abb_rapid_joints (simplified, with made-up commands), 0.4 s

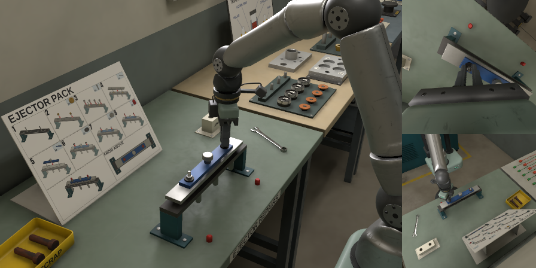R joints 13 23 -3 104 2 53 126, 515 -132 141, 0 0 -100, -60 80 0, 12. Torso joints 516. Camera 11 841 795, 44 -74 -50, -86 -52 1
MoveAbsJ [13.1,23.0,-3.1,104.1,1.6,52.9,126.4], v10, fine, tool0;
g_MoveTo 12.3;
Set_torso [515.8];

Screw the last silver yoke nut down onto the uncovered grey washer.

MoveAbsJ [9.3,23.2,-7.9,104.2,4.0,52.8,146.0], v50, fine, tool0;
g_MoveTo 27.3;
